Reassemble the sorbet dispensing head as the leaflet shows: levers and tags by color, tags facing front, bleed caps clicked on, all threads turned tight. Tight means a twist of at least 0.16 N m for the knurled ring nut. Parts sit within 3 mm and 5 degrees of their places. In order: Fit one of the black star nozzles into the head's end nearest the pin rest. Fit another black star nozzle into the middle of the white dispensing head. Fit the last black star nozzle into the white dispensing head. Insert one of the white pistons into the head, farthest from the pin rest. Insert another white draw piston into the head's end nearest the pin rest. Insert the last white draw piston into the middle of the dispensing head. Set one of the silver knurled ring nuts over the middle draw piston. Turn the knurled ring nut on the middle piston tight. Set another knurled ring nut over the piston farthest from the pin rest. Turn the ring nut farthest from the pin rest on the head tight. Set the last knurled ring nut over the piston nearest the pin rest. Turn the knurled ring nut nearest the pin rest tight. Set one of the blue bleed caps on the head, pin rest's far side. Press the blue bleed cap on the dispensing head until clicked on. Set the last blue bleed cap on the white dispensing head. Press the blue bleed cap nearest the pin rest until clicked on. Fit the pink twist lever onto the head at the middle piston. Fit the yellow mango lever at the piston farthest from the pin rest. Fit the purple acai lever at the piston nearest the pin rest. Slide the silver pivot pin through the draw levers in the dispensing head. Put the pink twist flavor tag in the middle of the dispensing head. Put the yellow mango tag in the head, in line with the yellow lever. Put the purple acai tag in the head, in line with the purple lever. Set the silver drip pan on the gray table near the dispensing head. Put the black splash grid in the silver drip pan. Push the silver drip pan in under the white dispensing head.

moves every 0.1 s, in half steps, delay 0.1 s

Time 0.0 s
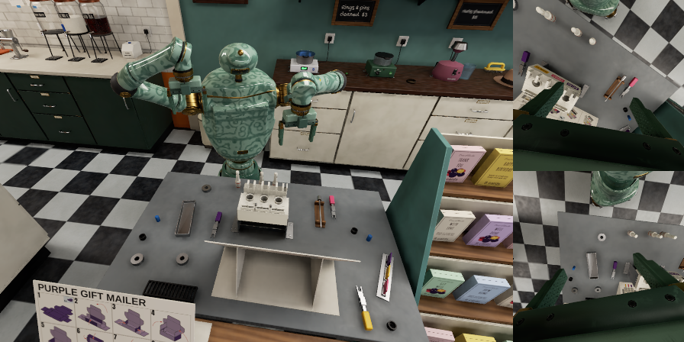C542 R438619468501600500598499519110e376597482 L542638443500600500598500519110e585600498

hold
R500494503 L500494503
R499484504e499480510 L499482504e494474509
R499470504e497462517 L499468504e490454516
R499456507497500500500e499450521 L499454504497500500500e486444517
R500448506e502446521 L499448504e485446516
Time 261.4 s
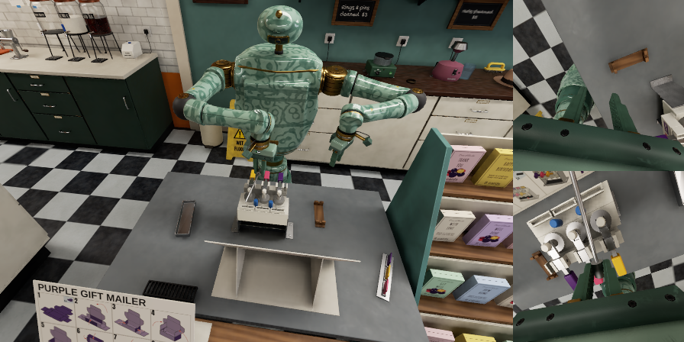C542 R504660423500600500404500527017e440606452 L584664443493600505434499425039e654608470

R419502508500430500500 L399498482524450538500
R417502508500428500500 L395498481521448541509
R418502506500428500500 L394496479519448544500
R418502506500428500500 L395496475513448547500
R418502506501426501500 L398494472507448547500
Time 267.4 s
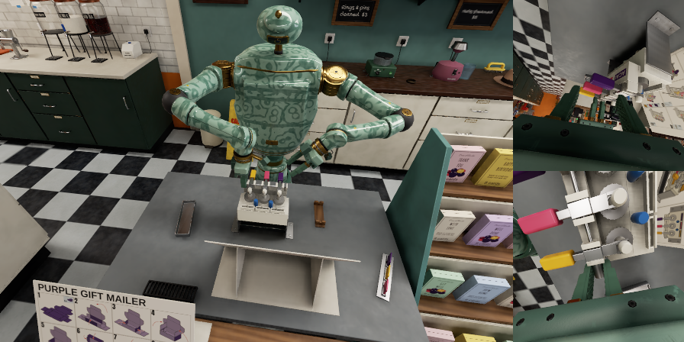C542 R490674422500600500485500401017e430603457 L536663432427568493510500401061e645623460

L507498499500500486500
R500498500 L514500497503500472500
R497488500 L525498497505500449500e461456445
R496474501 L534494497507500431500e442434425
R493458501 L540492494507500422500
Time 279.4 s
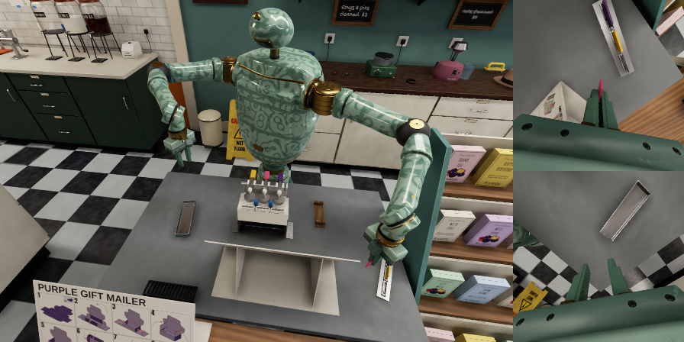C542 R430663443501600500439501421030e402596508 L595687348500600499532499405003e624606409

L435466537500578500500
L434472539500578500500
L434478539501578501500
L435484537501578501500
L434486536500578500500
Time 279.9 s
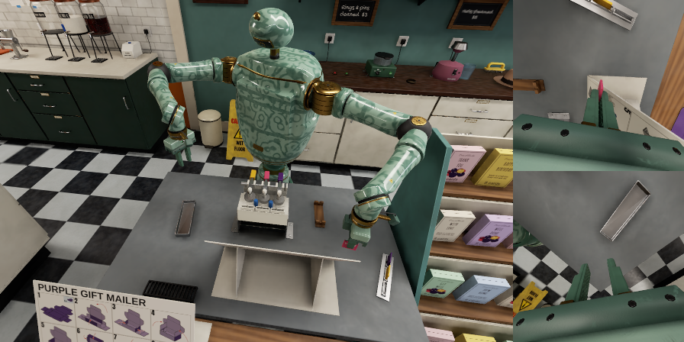C542 R430663443501600500439500421030e402596508 L578679357500600500460500408003e625605410

L435486537500578500500
L435484537500578500500
L435484537500578500500e477496478
L435484537500578500500e476492476
L435484537500578500500
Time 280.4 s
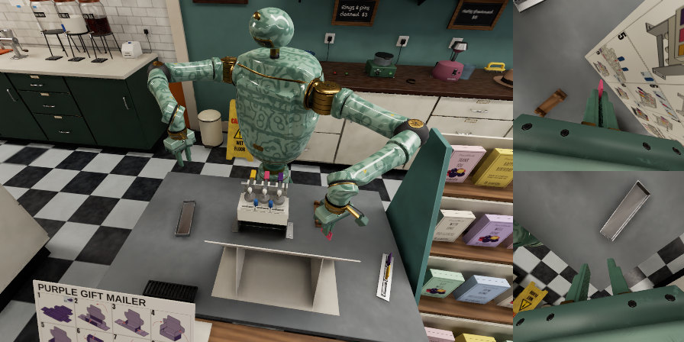C542 R430663443501600500439500421030e402596508 L560675367500600499409500458003e620605405

L435484537501578501500
L435484537501576501500
L437484539500578500500
L435484537500578500500
L435486537500578500500
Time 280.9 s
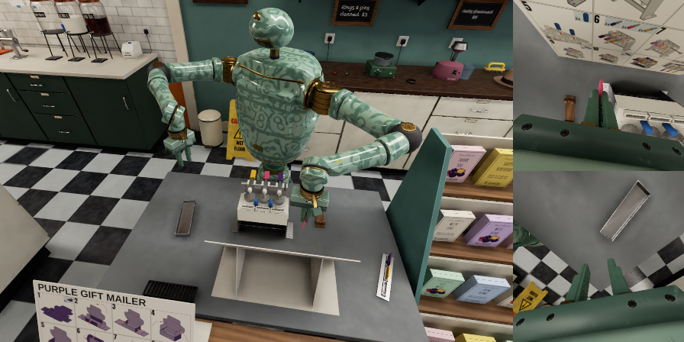C542 R430663443501600500439500421030e402596508 L542671377500600500405500530003e611604399

L434490536501578501500
L435494537501578501500e445496473
L437496536500576500500
L437496536499578501500
L435498537500578500500
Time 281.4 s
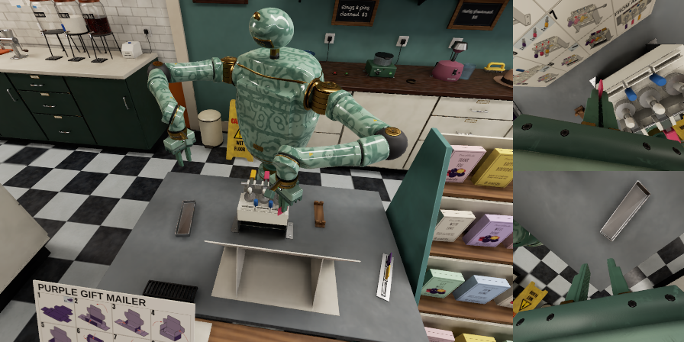C542 R430663443501600500439500421030e402596508 L525669386501600500449501586003e597603391

L437500536501576501500
L444504531501570501500
L452506529500558503500
L469510520499538501500
L485510510499520501500
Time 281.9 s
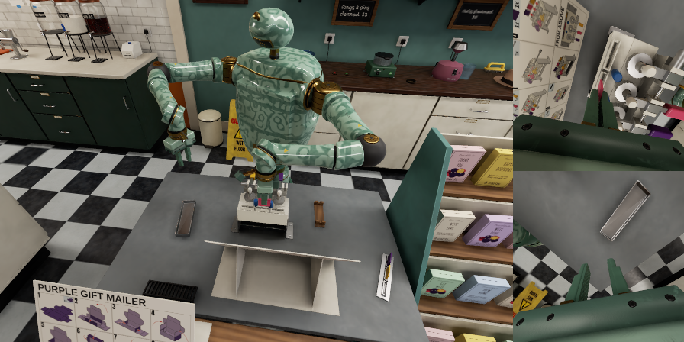C542 R430663443501600500439500421030e402596508 L509670394500600500509500600003e582606387

L496506504
hold
hold
L500500500
hold
L501504501501500507500
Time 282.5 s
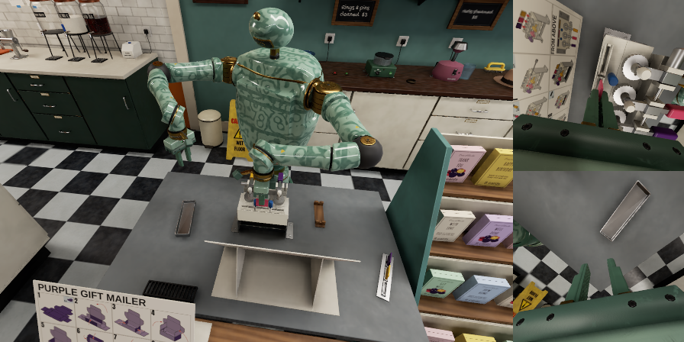C542 R430663443501600500439500421030e402596508 L508671395500600500514500599003e580608387

L504510501506500523500
L506514500507500527500
L506516500503500520500
L506514500500500511500
L508508500
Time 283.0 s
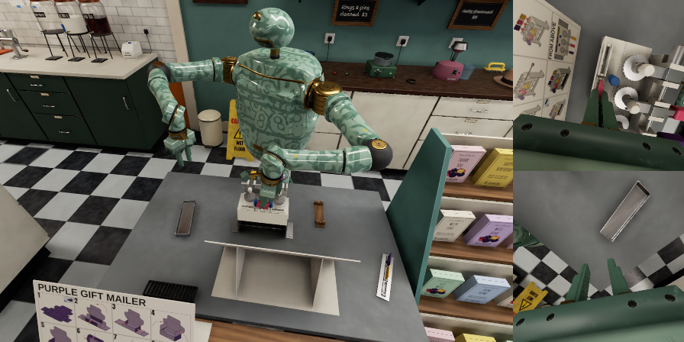C542 R430663443501600500439500421030e402596508 L509675395484599503514500599003e589612389

L508502500500500494500
L503504500498500479500
L500506500497500472500
L499508501494500477500
L499508501497500489500
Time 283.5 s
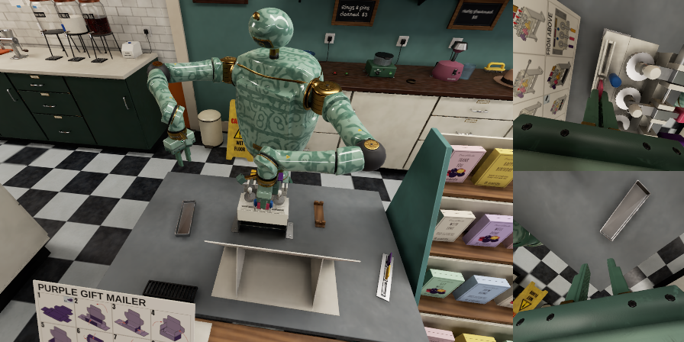C542 R429663443501600500438501421030e402596508 L509676395497600501514499599003e584611388

L499508501e486496497
L499508501
hold
L500508500500500500500
hold
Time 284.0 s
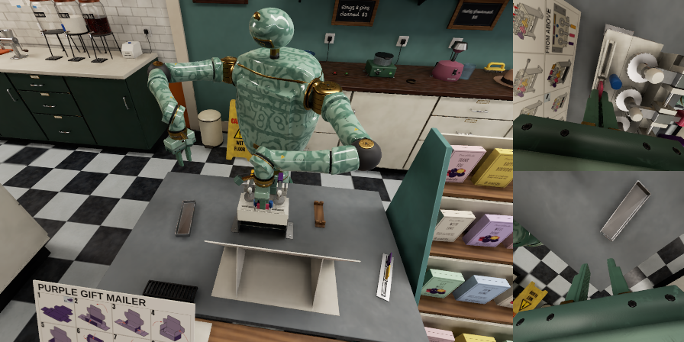C542 R430663443501600500439500421030e402596508 L509677395501600500514500599003e580610387

hold
L501508501500500500521
hold
hold
hold
L499492501
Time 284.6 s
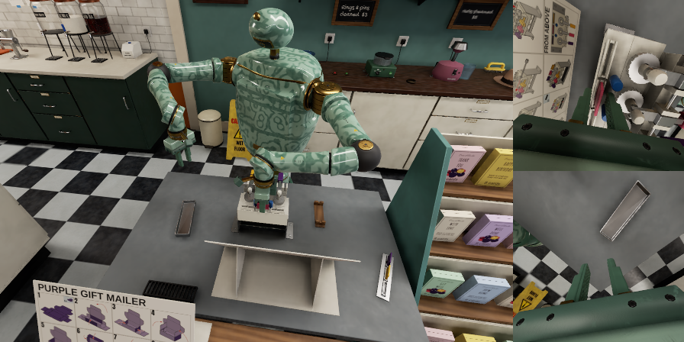C542 R430663443501600500439501421030e402596508 L509678395501600500514500599024e580611387

L500482500
L503468500500498500500
L506454500500496500500
L516454496500484500500
L531466488500464500500
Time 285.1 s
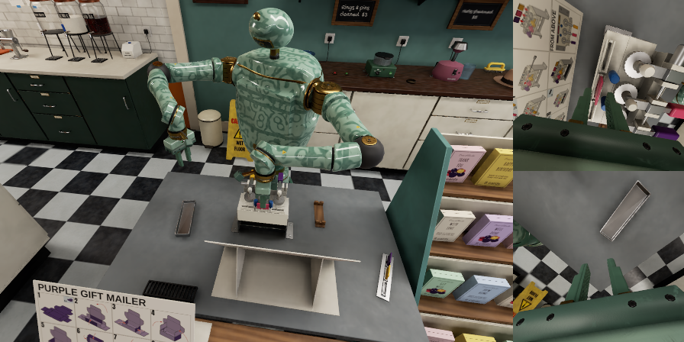C542 R430663443501600500439500421030e402596508 L510671395500600500511500599024e581608387

L548482480501446499500
L561494476501432499500
L566504473500426500500
L566510473500424500500
L568514474500422500500
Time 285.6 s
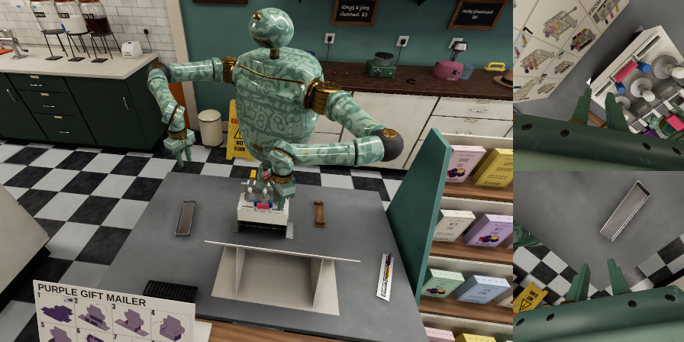C542 R430663443501600500439500421030e402596508 L524668389500600501456499590024e594604390

L568516474500424500500
L569518473501424499500
L568518471500424497500
L566520473499422499500
L566520473500422500500
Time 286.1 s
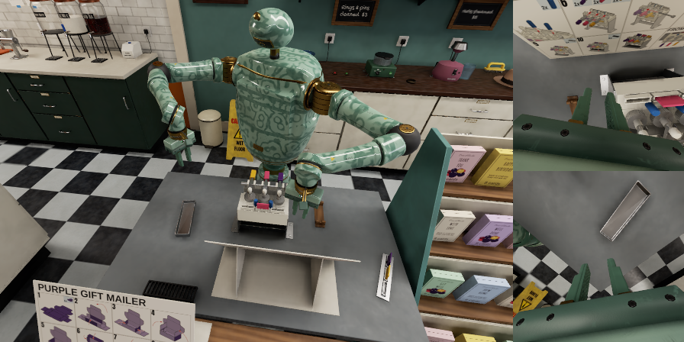C542 R430663443501600500439500421030e402596508 L543673381500600501408500539024e610605398

L566520473500424500503
L569520473500424500500
L569522473500424497500
L566522473500424497500
L566520473500424500500
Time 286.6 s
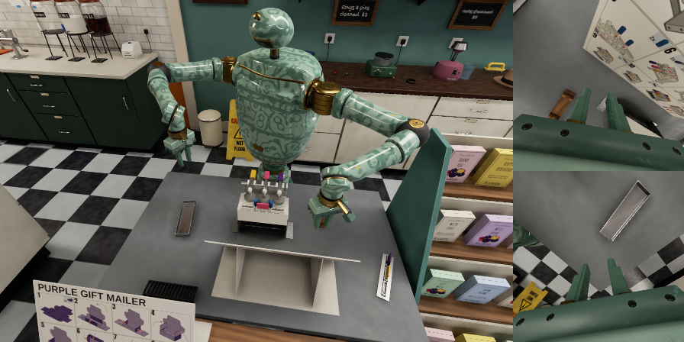C542 R430663443501600500439500421030e402596508 L561679374500600500405500468027e622605407

L566520473500424500500
L566520473500424500500
L566522473500424500500
L569522473500422500500
L569520473500422497500
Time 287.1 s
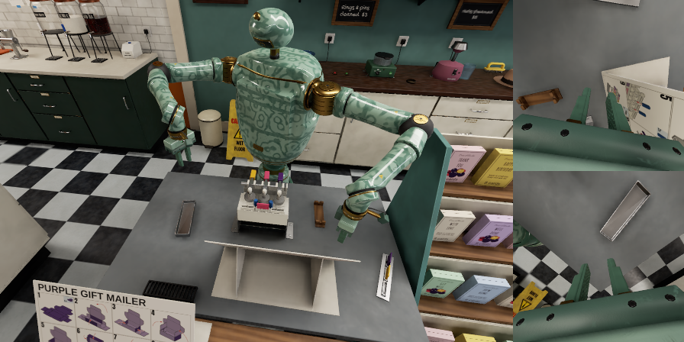C542 R430663443501600500439500421030e402596508 L579685367499600500450500414027e628604413

L566520473500424497500
Re501500501 L566520473500424500500e509506511
L566520473500424500500
L566520473500424500500
L568522474500424500500
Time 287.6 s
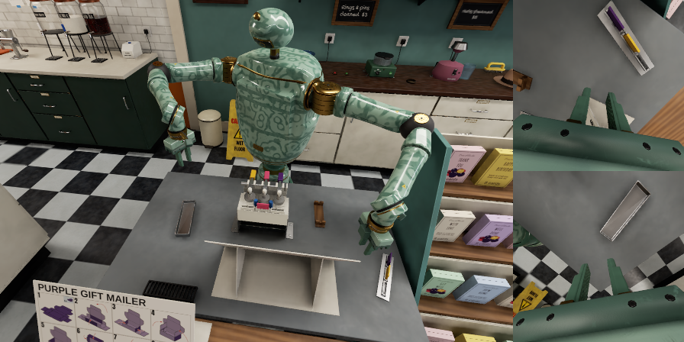C542 R430663443501600500439500421030e402596508 L597690359499600500519500402027e630605416

L568522471500424500500
L566520473500426500500
L565520474500426497500
L556518477500436497500
L542512483500454500500
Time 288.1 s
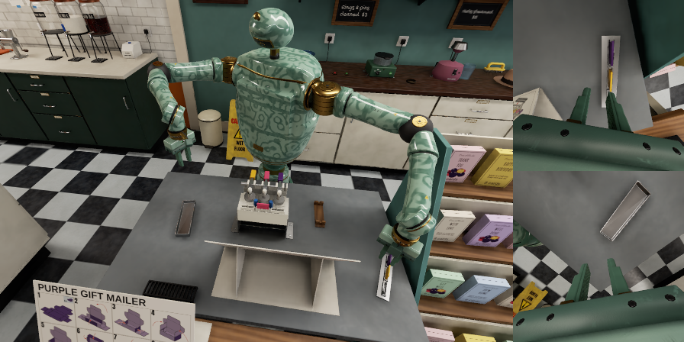C542 R430663443501600500439500421030e402596508 L615696352500600500578500437027e629605414

L527506490500472500500
L510502496499488499500
hold
hold
hold
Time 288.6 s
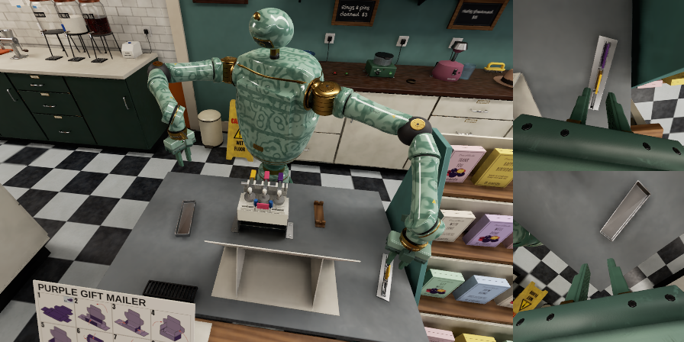C542 R430663443501600500439500421030e402596508 L620698350500600500588500452027e627606412

L500526503
L500550503
L500552503
L501542501
L501538501
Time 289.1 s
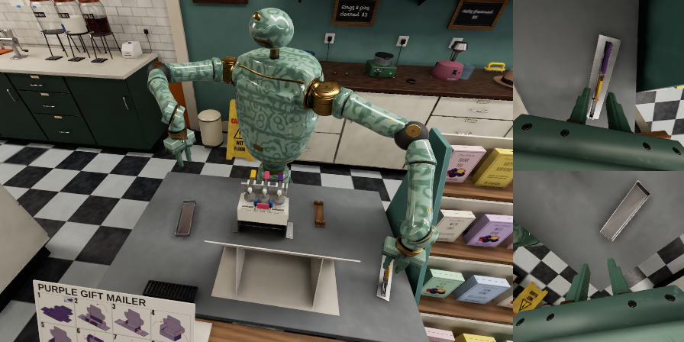C542 R430663443501600500439500421030e402596508 L620707350500600500588500452027e624608409

L501534501
L500520500
hold
hold
hold
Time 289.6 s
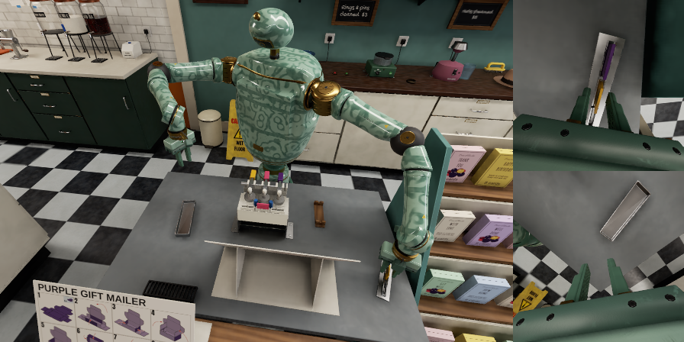C542 R430663443501600500439500421030e402596508 L620713350500600500588500452027e621611406

hold
L500500500501500501473
hold
hold
hold
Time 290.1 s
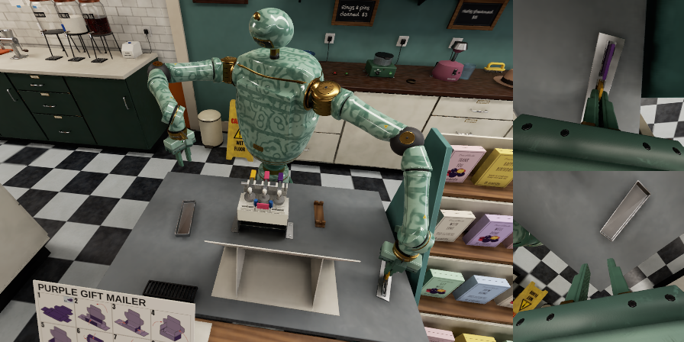C542 R430663443501600500439500421030e402596508 L620713350500600500588500452003e620612406

hold
L499492501
L499482501
L501468501
L500458503500502500500
L494450503500506500500
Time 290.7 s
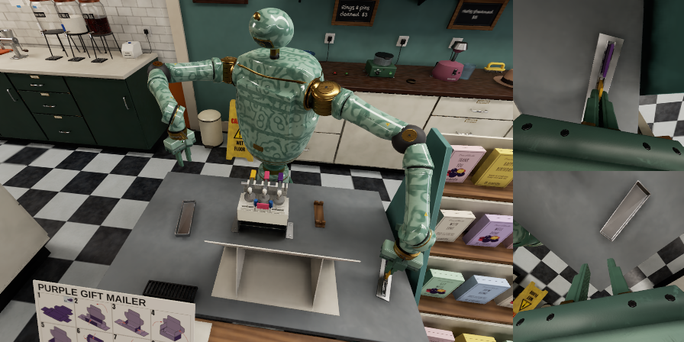C542 R430663443501600500439500421030e402596508 L620709350500600500588500452003e622610408

L484446507500514500500
L466452514500534500500
L445460522500556500500
L431466527500570500500
L424470529500576500500
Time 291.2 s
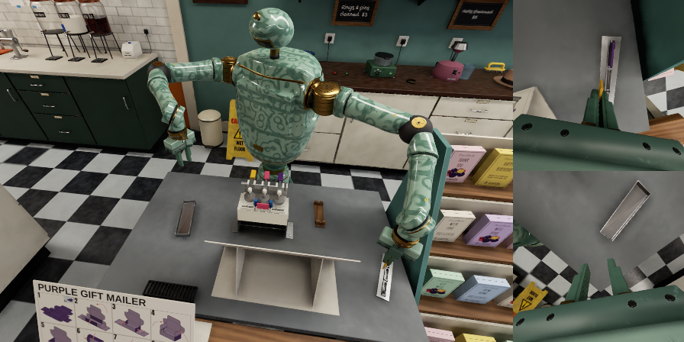C542 R430663443501600500439500421030e402596508 L613697353500600500573500432003e628605414

L422472530501578501500
Re501500501 L422470530501578501500e503504503
L421470532501578501500
L422470530500578500500
L422472533500578500500
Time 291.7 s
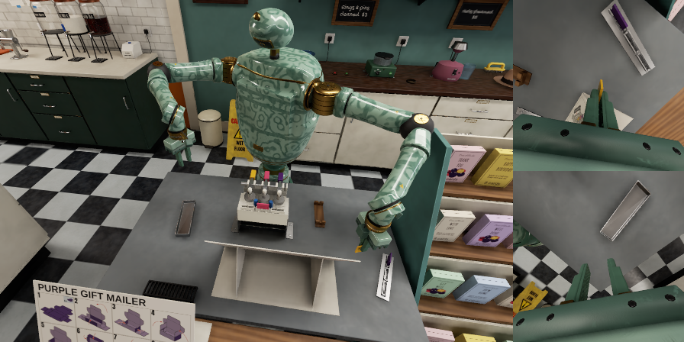C542 R430663443501600500439500421030e402596508 L592689361500600500509500400003e630605415

L421470532500578500500
L422472530501578501500
L422472530501578501500
L422470530500578500500
L422470530500578500500
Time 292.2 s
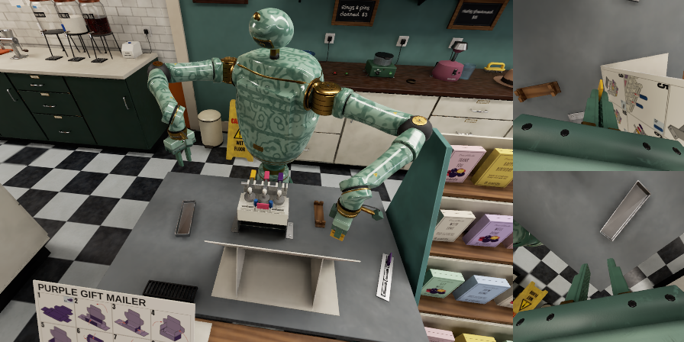C542 R430663443501600500439500421030e402596508 L571681369500600500440500420003e625605410

L421470532501578501500
L421472532501580501500e460494463
L422472530500578500500e453490462
L422470530499578501500
L424472532500578500500
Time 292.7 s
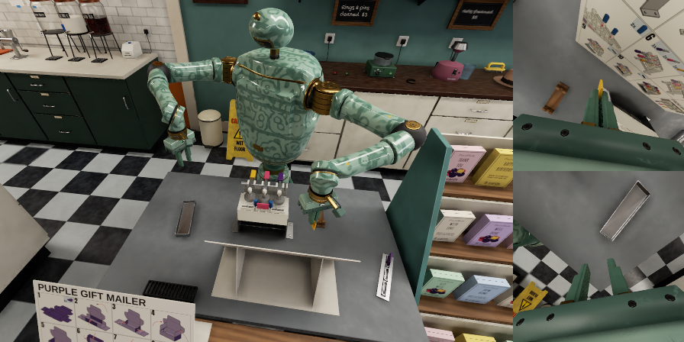C542 R430663443501600500439500421030e402596508 L549673376501600500402501481003e615604401

L424472532500578500500
L422474530501578501500
L422476530501578501500
L422478530500578500500
L422480530499578501500e429492475
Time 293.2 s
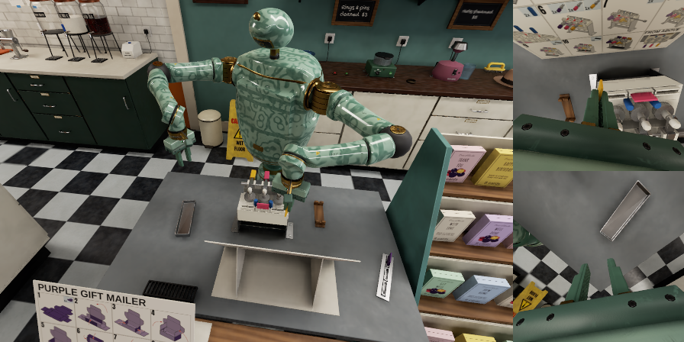C542 R430663443501600500439500421030e402596508 L528666385501600500415501552003e599603392

L422486530500578503500
L422492530501580501500
L422498530500578500500
L424500529499576501500
L432504526500568503500
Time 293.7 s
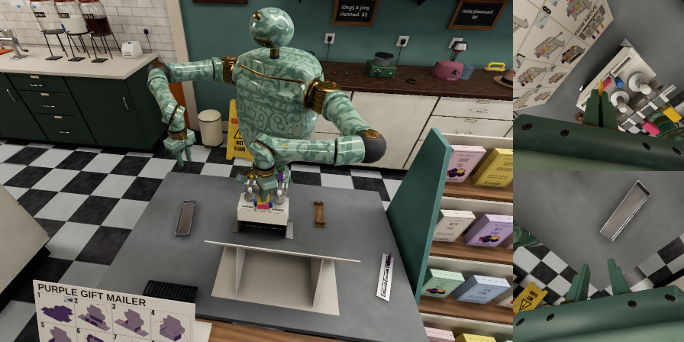C542 R430663443501600500439500421030e402596508 L507664392501600500472500596003e578603386

L446512523500556503500
L468524513499534501500
L486532506500516500500
L497530503
L499522501
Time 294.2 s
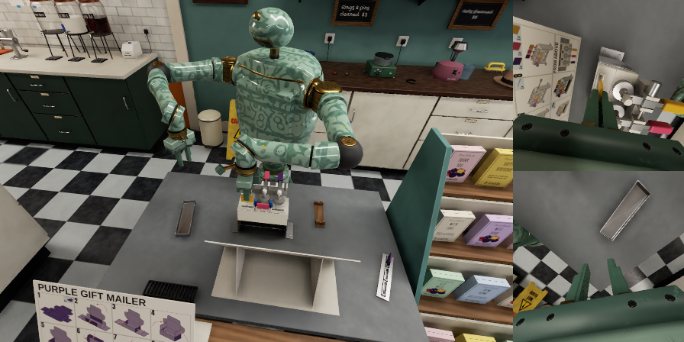C542 R430663443501600500439500421030e402596508 L495668397501600500514500599003e566609386

hold
L501502501
hold
hold
hold
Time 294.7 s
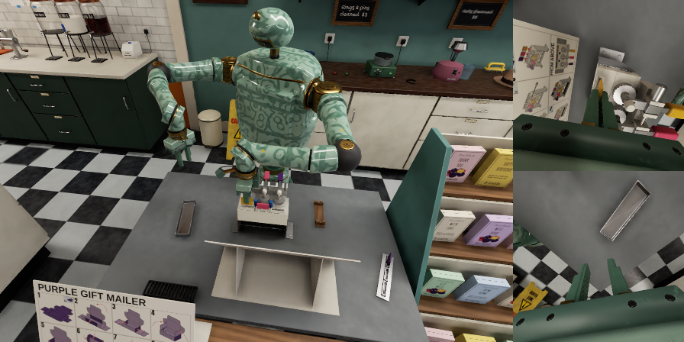C542 R430663443501600500439500421030e402596508 L495671397500600500514500599003e566611386

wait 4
L503504500502500516500
L504510499504502530500
L506516500504502527500
L506516500502500516500
L506512500
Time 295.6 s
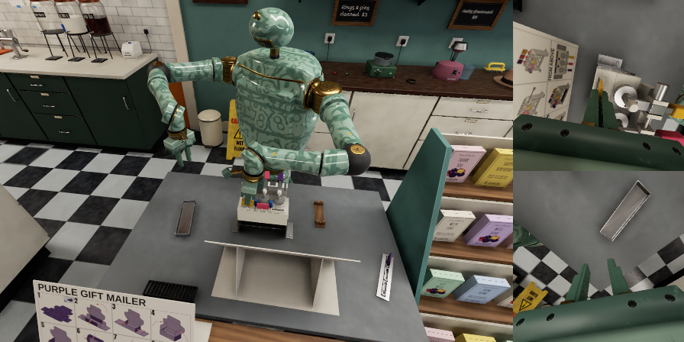C542 R430663443501600500439500421030e402596508 L495674397486599502515500599003e575615387

L507504501
L504504501499500487500
L501506501497500475500
L500508500497500475500
L500508500497500483500
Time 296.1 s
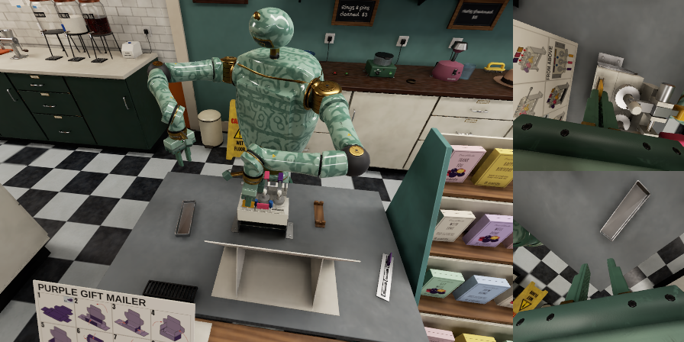C542 R430663443501600500438500421030e402596508 L496676397492600501515500599003e572615387

L500508500497500492500
L501510501
hold
hold
hold
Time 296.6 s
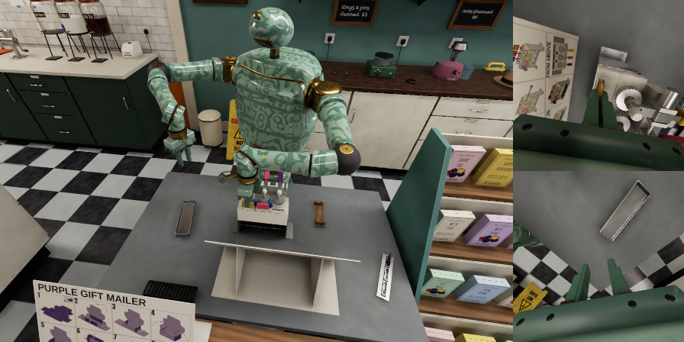C542 R430663443501600500439500421030e402596508 L495677397500600499515501599003e567614387

L501506501501500501521
hold
hold
L500500500500500500500
L500492500
L501482501
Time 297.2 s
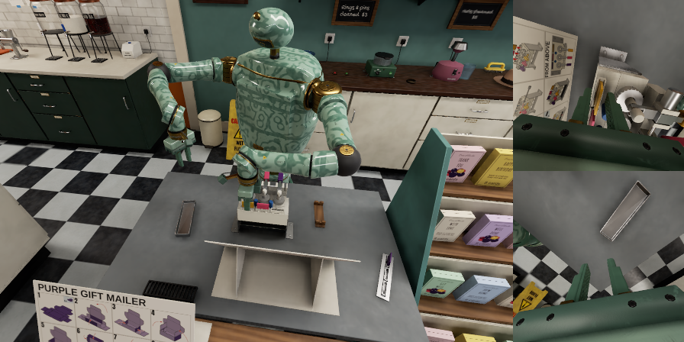C542 R430663443501600500439500421030e402596508 L496678397500600500515500599024e567615387

L501466501500498500500
L506450500500496500500
L518444496500484500500
L537446491500466500500
L556460485500448500500
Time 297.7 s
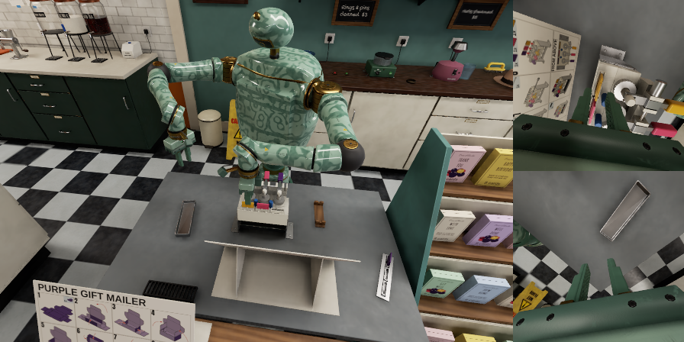C542 R430663443501600500439500421030e402596508 L497668396500600499509501600024e569609386

L571480483501432499500e568468505
L579498480501424499500
L580508478500424500500
L580516478500424500500
L579520480501422499500
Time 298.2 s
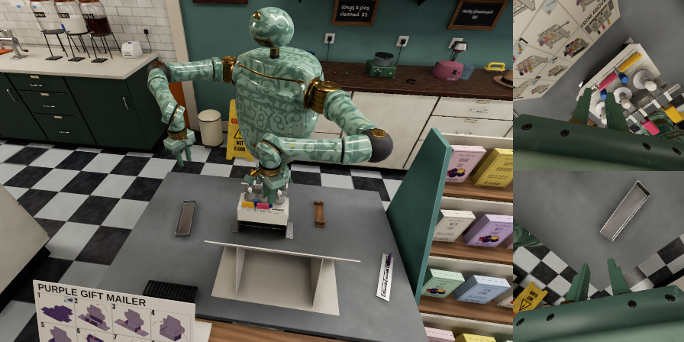C542 R430663443501600500439500421030e402596508 L516664392500600499451500587024e588603388

L582524480500422497500
L579524480500424497500
L579524480500424500500
L582524480500422500500
L582524480500424500500
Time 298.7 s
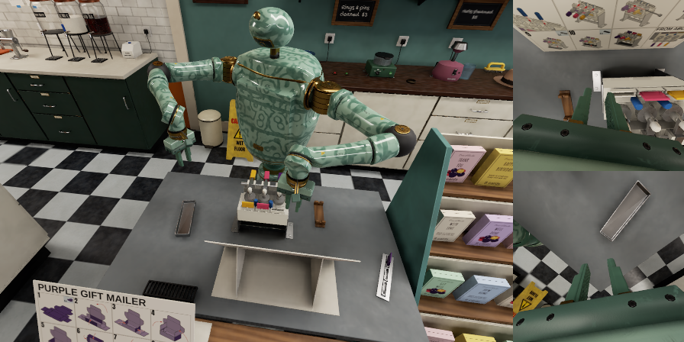C542 R430663443501600500439500421030e402596508 L537670386500600500406500533024e608604396

L579524480501424499500
L580524478501424499503
L580524478499424499500
L580524478499422499500
L579522480500424500500
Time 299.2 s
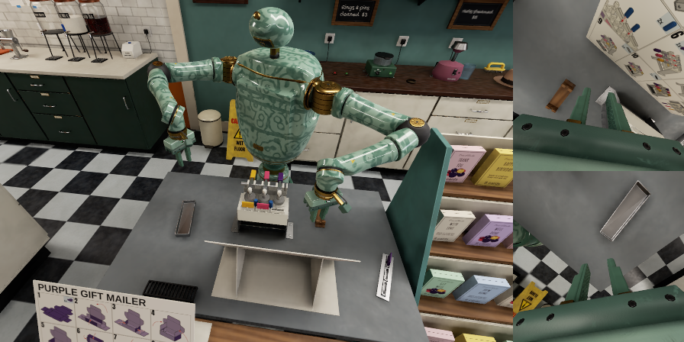C542 R430663443501600500439500421030e402596508 L559677380500600500407500462027e623604408

L579522480500424500500e533500541
L580524478501424499500e529502537
L579524477501424499500e527500532
L580524478500422500500e524498530
L579524480499424499500e521498527
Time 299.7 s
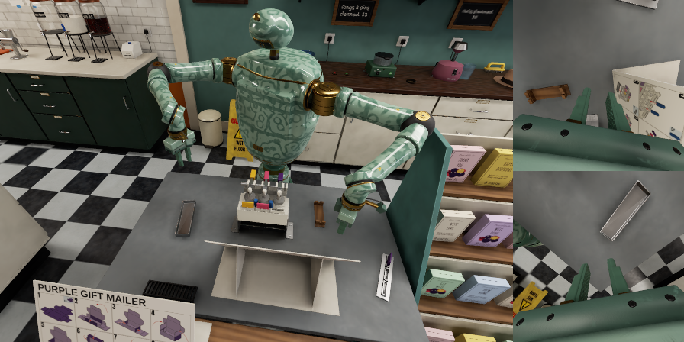C542 R430663443501600500438500421030e402596508 L581684375500600501455501411027e632604418

L579524480499424499500e516502521
L579524477500424500500
L580524478500424500500
L580524478500424500500
L579524480500424500500
